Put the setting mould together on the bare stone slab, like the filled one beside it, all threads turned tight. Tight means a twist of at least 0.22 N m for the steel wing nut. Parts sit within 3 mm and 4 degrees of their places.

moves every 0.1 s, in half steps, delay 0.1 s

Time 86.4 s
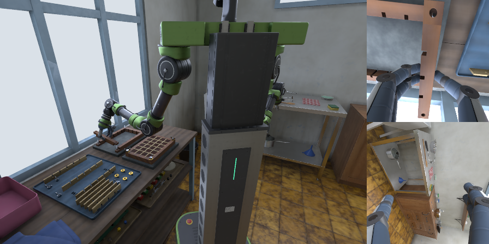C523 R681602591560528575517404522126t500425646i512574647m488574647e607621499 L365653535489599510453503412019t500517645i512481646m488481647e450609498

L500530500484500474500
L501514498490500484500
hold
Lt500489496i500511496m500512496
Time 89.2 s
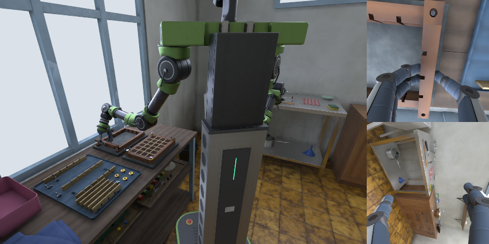C523 R681602591560528575517404522126t500425646i512574647m488574647e607621499 L364662535500600501453501412019t500517645i512481646m488481647e444605502

L501508498
hold
hold
L501498498
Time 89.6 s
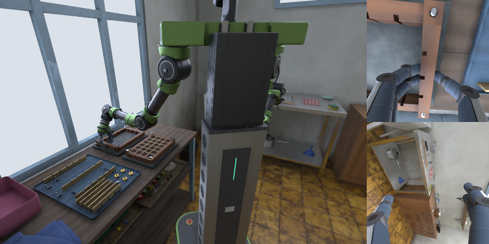C523 R681602591560528575517404522126t500425646i512574647m488574647e607621499 L364663535499600501453501412019t500517645i512481646m488481647e444605502

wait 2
L501506498
L501514498
L501516498
L501512498t500492498i500508498m500509497
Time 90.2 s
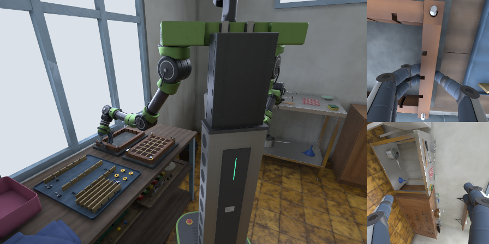C523 R681602591560528575517404522126t500425646i512574647m488574647e607621499 L364665535499600501453501412019t500517645i512481646m488481647e444605502

L501506498t500497499i500503499m500503499
Lt500501500i500499500m500499500
Lt500502500i500498500m500498500
Lt500503500i500497500m500497500
Lt500503500i500496500m500496500
